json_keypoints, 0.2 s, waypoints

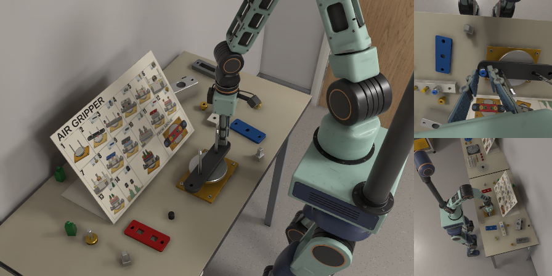R 363 -5 92, 0 0 -100, -32 95 0, 26. Base. Camera -53 844 1054, 34 -61 -72, -87 -50 1
{"arm": {"points": [362.3, -4.3, 212.4, 370.1, -26.3, 92.5, 355.4, 16.9, 92.3]}, "base": [0.0, 0.0, 0.000]}

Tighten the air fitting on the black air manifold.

{"arm": {"points": [361.8, -4.1, 211.3, 366.9, -18.4, 91.4, 357.6, 9.7, 91.3]}, "base": [-0.7, -0.3, 0.000]}
